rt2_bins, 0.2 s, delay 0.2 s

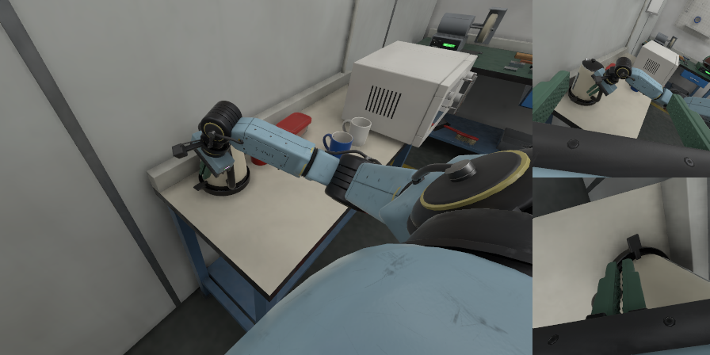R 553 -329 151, 44 6 -90, 90 -4 43, 5. L 375 49 489, 34 -93 -11, -92 -36 17, 110. Camera 78 -61 605, 50 -55 -67, -74 -68 0

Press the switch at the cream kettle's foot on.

0 141 125 113 116 129 123 254 128 128 128 128 128 128 0
